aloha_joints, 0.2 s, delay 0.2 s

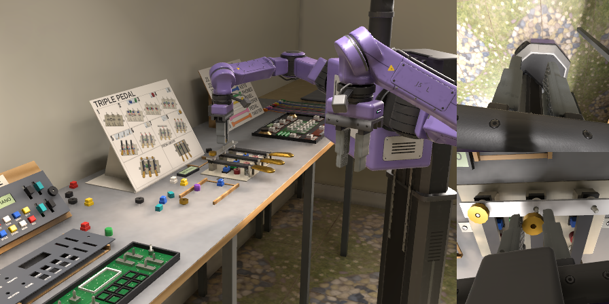R joints 121 87 58 122 57 107 -151, 406 -369 92, 0 1 -100, -48 -88 0, 25. L joints 100 103 113 123 1 -163 -44, 308 441 265, 0 0 -100, 61 -79 0, 27. Torso joints 688. Base. Camera 736 1379 597, -19 -94 -30, -98 20 0
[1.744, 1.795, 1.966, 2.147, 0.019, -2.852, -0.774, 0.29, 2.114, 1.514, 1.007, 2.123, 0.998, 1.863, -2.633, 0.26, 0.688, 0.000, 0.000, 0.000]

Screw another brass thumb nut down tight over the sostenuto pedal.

[1.744, 1.794, 1.966, 2.147, 0.018, -2.852, -0.774, 0.29, 2.111, 1.522, 0.999, 2.120, 0.981, 1.863, -2.702, 0.00, 0.688, 0.000, 0.000, 0.000]
